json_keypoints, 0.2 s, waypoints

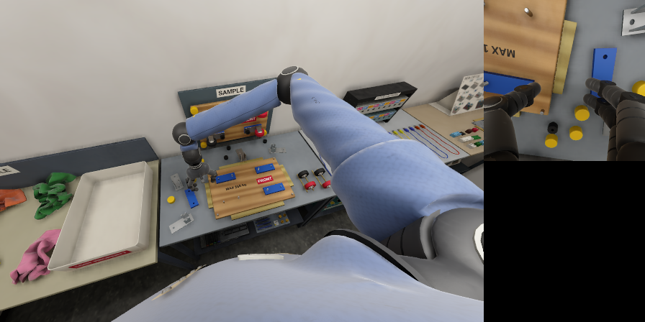R 610 91 82, 1 -1 -100, -19 98 -1, 74, tips 0 -52 176, 15 45 178, -15 45 178. Camera 131 -20 863, 59 -13 -79, -22 -98 0
{"arm": {"points": [608.7, 91.9, 202.3, 619.1, 44.9, 82.7, 601.4, 137.3, 81.9], "thumb": [0.0, -51.7, 176.4], "index": [15.2, 44.7, 177.9], "middle": [-15.2, 45.0, 177.7]}}

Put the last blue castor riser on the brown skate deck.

{"arm": {"points": [584.7, 160.8, 183.6, 596.4, 119.1, 63.7, 574.1, 201.8, 63.4], "thumb": [0.0, -44.5, 176.4], "index": [15.2, 39.7, 177.9], "middle": [-15.2, 40.0, 177.7]}}
